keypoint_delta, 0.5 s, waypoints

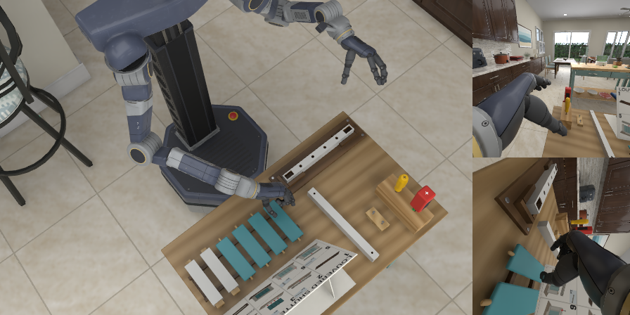R 22 1710 585, 39 76 -52, 86 -9 51, 36, tips 15 12 124, 15 82 125, 6 44 74, -10 40 66, -21 39 59. L 270 1416 886, 3 63 -78, -83 44 33, 96, tips 15 12 123, 21 -106 124, 4 -106 125, -13 -107 122, -28 -104 102. Base. Camera 1779, -7 91 41, 100 8 0

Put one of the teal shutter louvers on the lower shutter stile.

R483519490514479479514489497t500500500i501500500m500500499r500500500l500500500 L500500500t500500500i500500500m500500500 B500500500
